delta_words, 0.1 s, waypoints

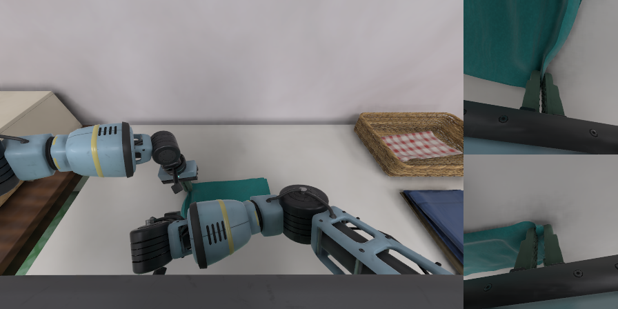R -151 527 163, -2 89 46, -100 3 -8, 11. L -158 530 289, 10 99 -3, -99 10 -9, 5. Base. Head 0 50. Camera 544, 0 76 64, 100 0 0

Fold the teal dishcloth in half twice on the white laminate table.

R right 10 up 13 away 1 cw 3 tipright 4 close 3 L right 8 up 12 away 2 tipleft 1 close 2 B500500500 E500502
